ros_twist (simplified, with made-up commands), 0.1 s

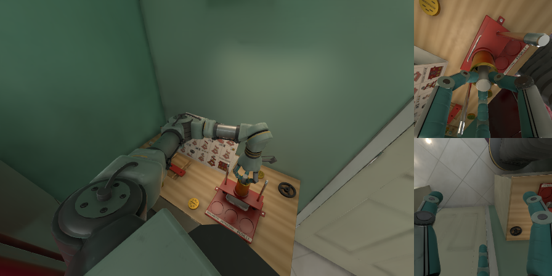R 400 -289 338, 0 0 -100, 37 93 0, 142, tips 0 -82 147, 71 41 147, -71 41 147. L 468 188 214, -2 0 -100, -31 -95 1, 20, tips 0 19 145, 15 -8 145, -15 -9 145. Base. Head 44 39. Camera 89 58 743, 56 53 -64, 69 -72 0

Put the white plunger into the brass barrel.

right_twist: {linear: {x: 0.000, y: 0.000, z: 0.000}, angular: {x: 0.00, y: 0.00, z: 0.00}}
right_gripper: {position: 0.142}
right_thumb: {thumb_x: 0.000, thumb_y: 0.000, thumb_z: 0.000}
right_index: {index_x: 0.000, index_y: 0.000, index_z: 0.000}
right_middle: {middle_x: 0.000, middle_y: 0.000, middle_z: 0.000}
left_twist: {linear: {x: 0.000, y: 0.000, z: 0.000}, angular: {x: 0.00, y: 0.00, z: 0.00}}
left_gripper: {position: 0.005}
left_thumb: {thumb_x: 0.000, thumb_y: 0.000, thumb_z: 0.000}
left_index: {index_x: 0.000, index_y: 0.000, index_z: 0.000}
left_middle: {middle_x: 0.000, middle_y: 0.000, middle_z: 0.000}
cmd_vel: {linear: {x: 0.000, y: 0.000}, angular: {z: 0.00}}
head: {pan: 0.00, tilt: 0.00}
